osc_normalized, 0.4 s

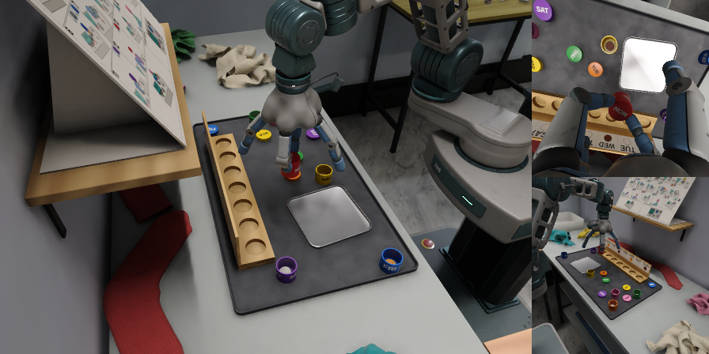R 536 -33 143, -1 0 -100, 54 84 0, 32, tips 0 -25 156, 98 0 156, 0 26 156, -98 0 156. Base. Camera 746 526 650, -20 -70 -69, -96 28 -1

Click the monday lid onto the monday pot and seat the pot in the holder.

[0.405, 0.415, -0.034, -0.004, -0.001, 0.159, 0.79, 0.000, 0.000, 0.000, 0.000, 0.000, 0.000, 0.000, 0.000, 0.000, 0.000, 0.000, 0.000, 0.000, 0.000, 0.000]
